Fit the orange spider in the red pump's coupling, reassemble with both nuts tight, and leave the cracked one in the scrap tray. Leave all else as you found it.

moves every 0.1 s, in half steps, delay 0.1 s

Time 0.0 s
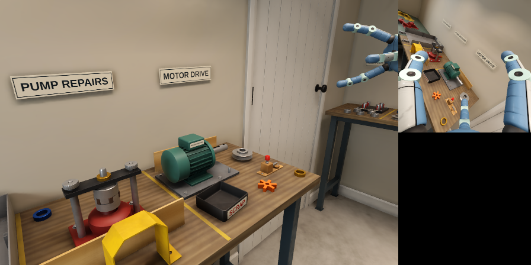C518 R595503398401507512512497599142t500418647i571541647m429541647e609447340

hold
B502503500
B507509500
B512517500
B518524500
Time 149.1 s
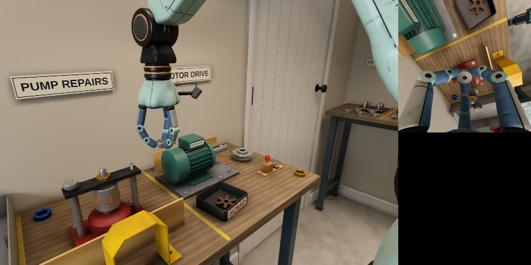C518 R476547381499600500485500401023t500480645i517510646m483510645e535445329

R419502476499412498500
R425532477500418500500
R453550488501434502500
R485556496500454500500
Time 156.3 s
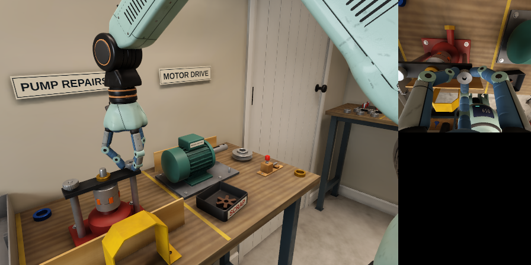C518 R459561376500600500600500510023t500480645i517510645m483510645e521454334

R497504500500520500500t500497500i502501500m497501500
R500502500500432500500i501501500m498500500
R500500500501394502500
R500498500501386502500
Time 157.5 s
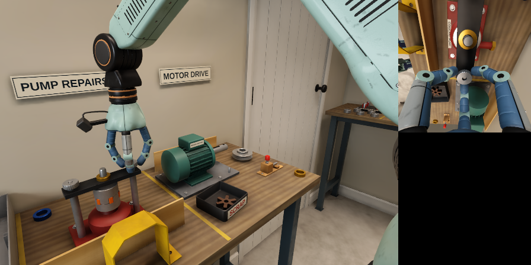C518 R458561376500600500465500594030t500477645i519512646m480511646e521454334

R500500500501384502500t500498501
R500498500502384499500m499501501
R500500500502384499500i501500501m499501501
R500500500500382500500
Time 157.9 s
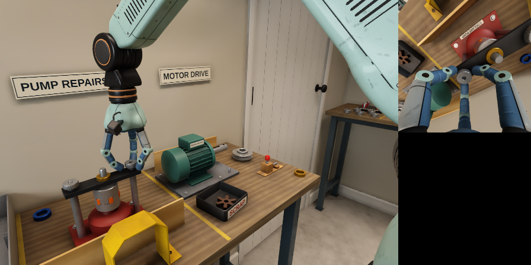C518 R458561376500600500406500533033t500475646i521512646m479512646e521454334

R500500500500382500500t500499500
R500500500501384502500i501500500
R500500500501384502500m499500500
R500498500502384499500
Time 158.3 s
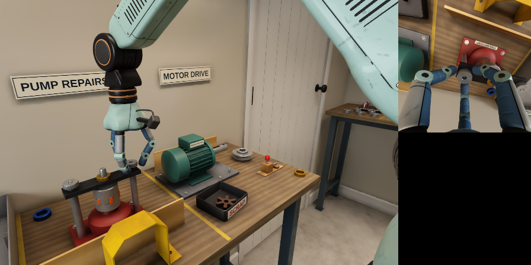C518 R458561376500600500415500447035t500474646i522513647m478513647e521454334

R500500500502384499500
R500500500501386502500
R500500500501384502500
R500500500500386500500t500504500i496498500m505498500
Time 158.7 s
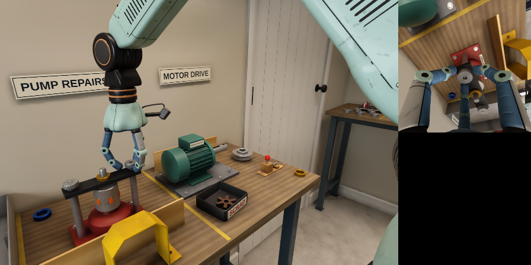C518 R458561376500600500487500401036t500474646i523513647m477513647e521454334

R500500500500382500500
R500500500501392502500t500504500i496498500m505498500
R500498500501434502500t500501500i499499499m502499499
R500500500502486499500t500504499i493496497m507496497
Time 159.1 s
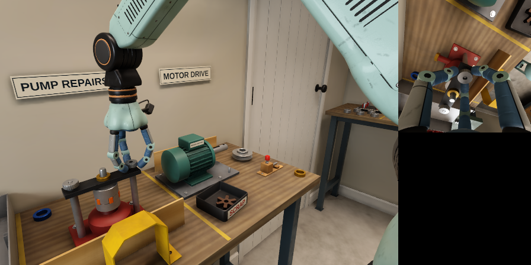C518 R458561376500600500563500422029t500478646i520511647m481511647e521454334

R500500500500546500500t500511495i485491492m515491492
R500500500500592500500t500517491i478488487m522487486
R500500500499614498500t500516492m521487487
R500498500499618498500t500515493
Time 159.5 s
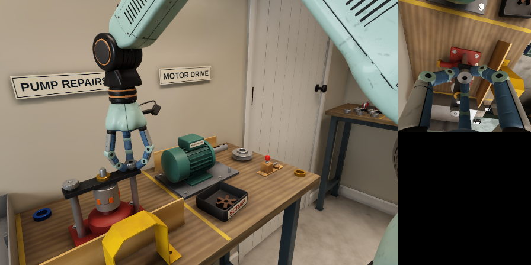C518 R458561376500600500526500403024t500480645i518509645m483510646e521454334

R500498500500618500500m520488488
R500498500500616500500
R500498500498614501500
R500498500498616501500
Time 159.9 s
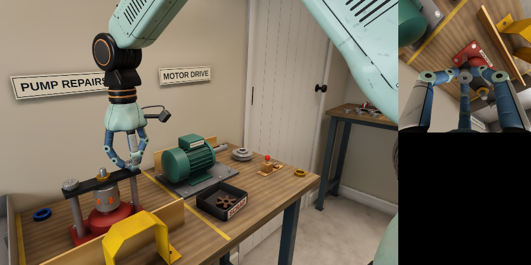C518 R458561376500600500441500419024t500480645i518509645m484510645e521454334

R500498500500616500500
R499498498499616498500
R499498498497618500500
R500498500498618501500
